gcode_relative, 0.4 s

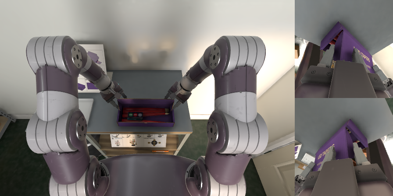R 436 -121 127, 1 34 -94, -57 -77 -29, 54. L 440 140 126, 1 -34 -94, 57 -77 28, 54. Base. Head 0 55. Camera 15 0 773, 57 0 -82, 0 -100 0

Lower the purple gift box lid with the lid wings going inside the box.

T1 G91 G1 X-22.6 Y-2.8 Z-27.6 A-0.9 B0.0 C0.0 S64.0
T2 G91 G1 X-21.5 Y1.9 Z-27.3 A1.1 B-0.1 C-0.3 S63.4
